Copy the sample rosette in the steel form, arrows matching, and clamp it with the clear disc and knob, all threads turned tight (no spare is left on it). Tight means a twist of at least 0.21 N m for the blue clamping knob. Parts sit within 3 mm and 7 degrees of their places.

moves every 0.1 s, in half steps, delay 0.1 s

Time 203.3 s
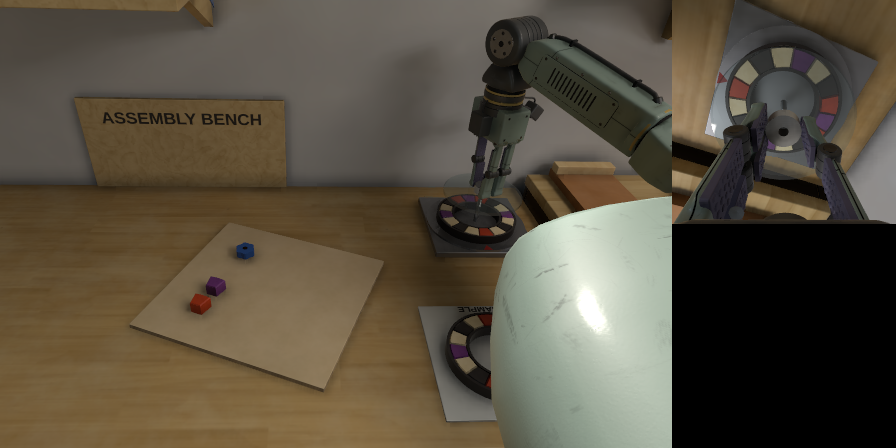C535 R571611444500600500460500592030e613574368

R499512498
R502512499
R500512500
R500510500
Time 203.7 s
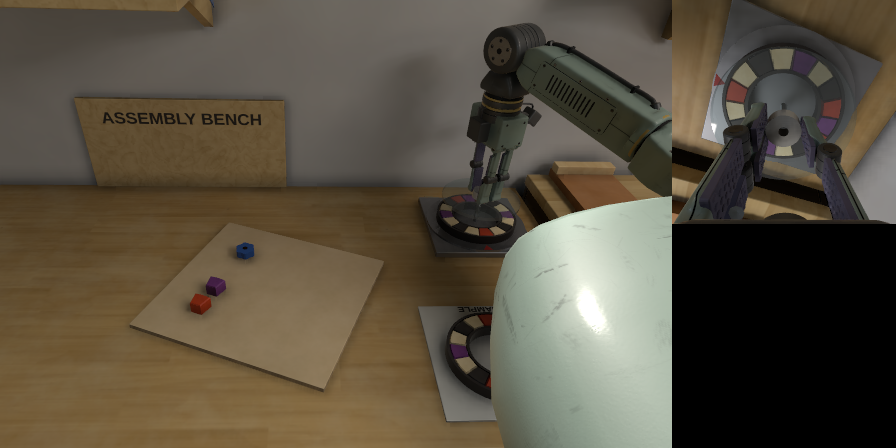C535 R570614444500600500460500592030e613576368

R500510500
R502510499
R500512500
R500512500
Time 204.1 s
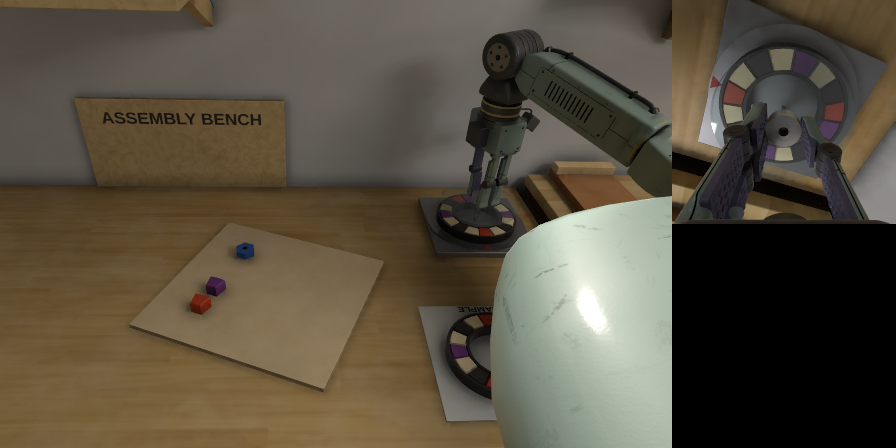C535 R570616444500600500460500592030e614577368

R500512500
R500512500
R500512500
R500510500
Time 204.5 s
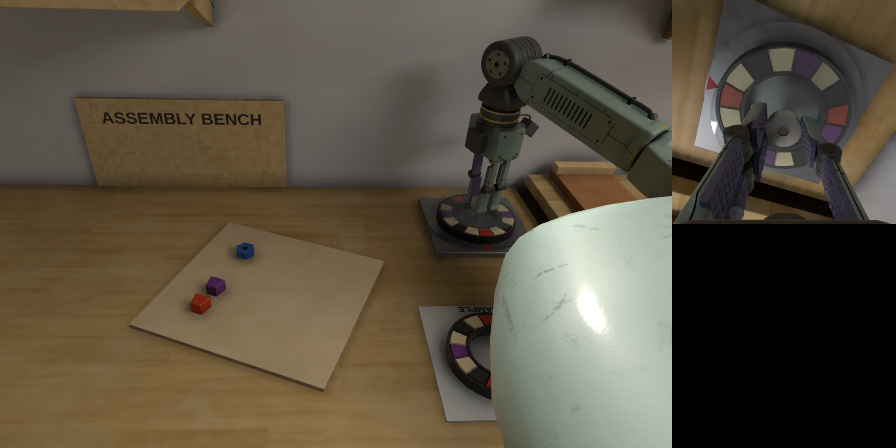C535 R570619444500600500460500592030e614579368

R500510500
R500510500e500496500
Re501494497
hold
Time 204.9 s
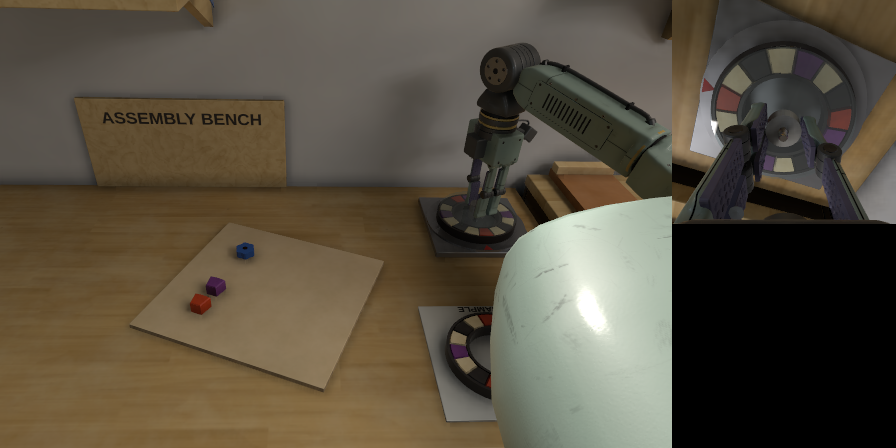C535 R570621444500600500460500592030e615579368

hold
hold
R500502500500500500510
hold
hold
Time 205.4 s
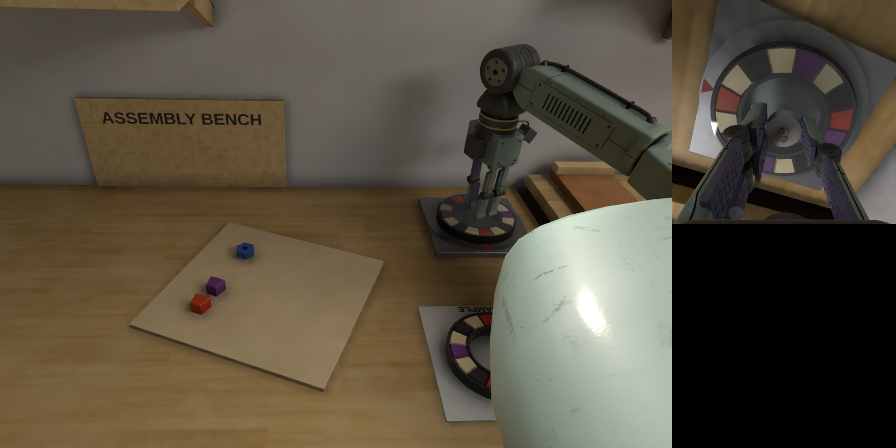C535 R570621444500600500460500592031e615579368

hold
R500494500
R500480500
R489466497500498500500
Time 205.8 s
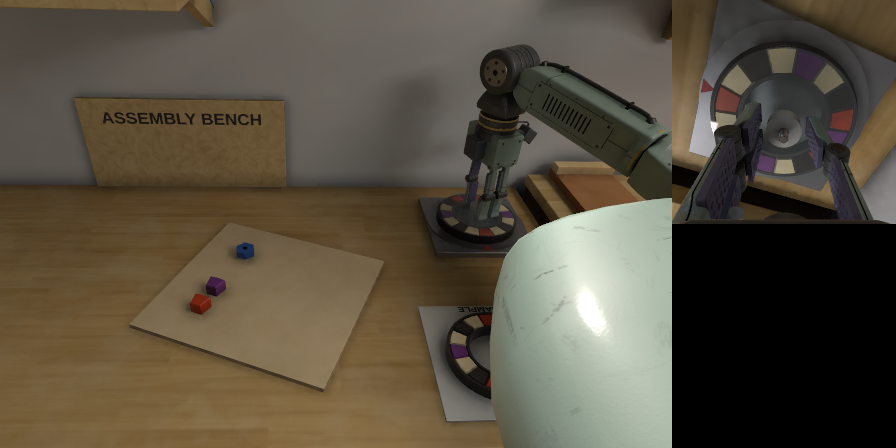C535 R570621444500600500460500592041e615579368

R467454492500496500500
R435458483500494500500
R404476475500492500500e464482518
R385498469499492498500e459490521
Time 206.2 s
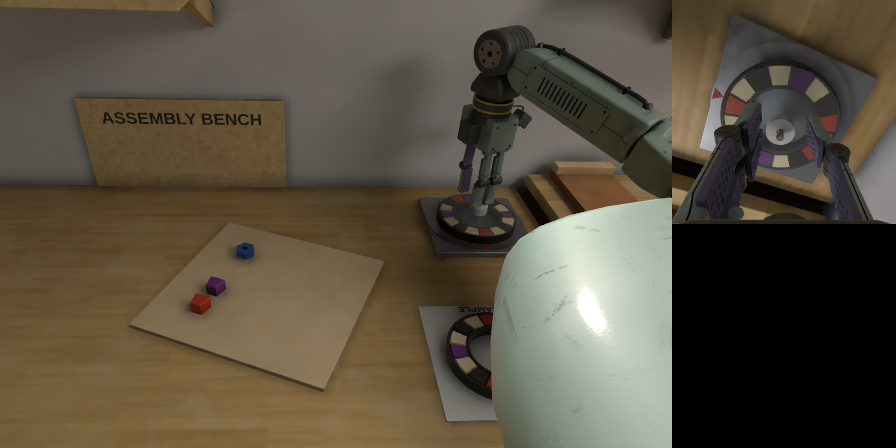C535 R564613443500600500458500591041e611575369

R380504467500492500500e454492524
R380506467500492500500e447500527
R380504467500490500500e440500528
R377504466500490500500e433498527
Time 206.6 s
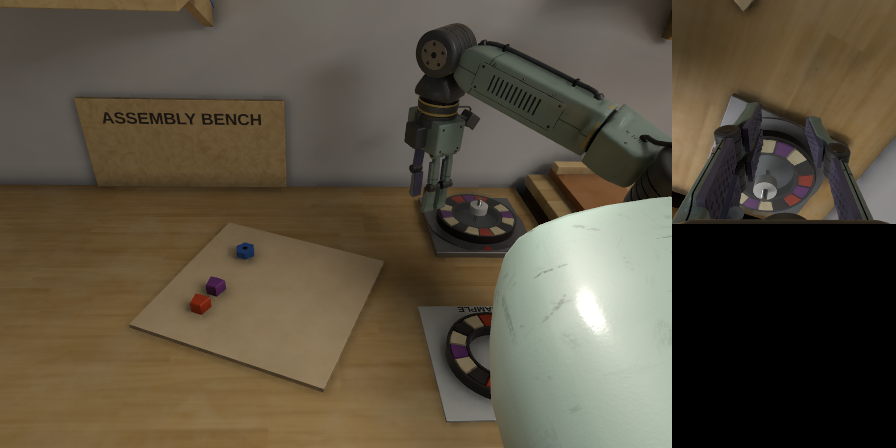C535 R540613436500600500453500588041e602574374

R378504468501492502500e431494524
R377504466499492503500e423500526
R380504467498492501500e419500521
R378504468500492500500e412500518
